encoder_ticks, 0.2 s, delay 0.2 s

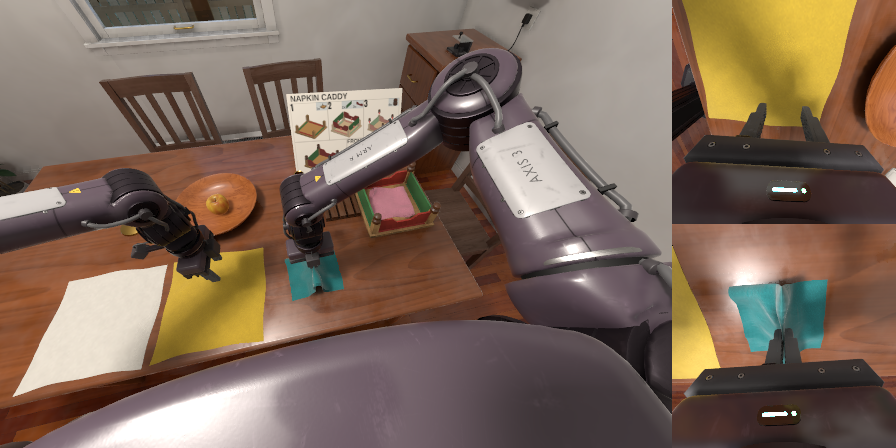R joints 101 7 -124 102 -56 4 1, 396 -5 72, 0 0 -100, 4 -100 0, 3. L joints 107 54 -125 114 -66 0 57, 420 249 110, 0 -1 -100, 100 0 0, 50. Torso joints 717. Base. Head -12 56. Camera 125 -13 666, 54 -12 -83, -21 -98 0
3198,2128,637,3208,1414,2096,2057,3,3261,2660,621,3344,1301,2052,2696,50,717,0,0,2048,1913,2684

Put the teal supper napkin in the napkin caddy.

3244,2144,675,3239,1375,2133,2088,0,3262,2661,622,3345,1300,2052,2696,50,717,0,0,2048,1912,2684
